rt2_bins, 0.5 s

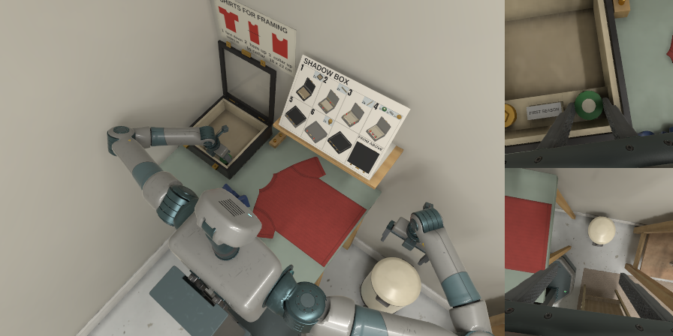R 480 -376 279, 0 0 -100, 1 -100 0, 128. L 463 489 66, 22 -1 -98, -1 -100 0, 58. Base. Camera -76 -301 1565, 33 37 -87, 63 -77 -9

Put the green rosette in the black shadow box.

0 128 128 128 128 128 128 0 128 128 124 128 127 126 159 128 128 128
